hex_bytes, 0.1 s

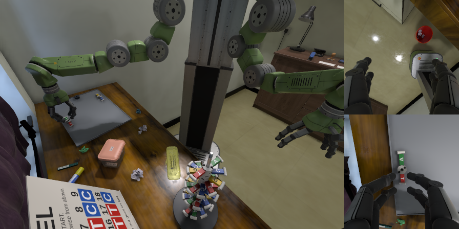R -516 518 606, 1 100 0, 72 -1 69, 22, tips 19 -19 147, 18 19 147, -18 20 147, -18 -19 146. L 478 422 366, 0 100 0, -96 0 27, 126, tips 18 74 147, 18 -74 147, -18 -74 147, -18 74 147. Base. Camera 579, 2 63 78, 100 -3 0

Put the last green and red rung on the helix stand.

83880782A8037F87EAD22800800800800800800800800800800800800800800800800800800000800800800800800800800800800800800800800800800
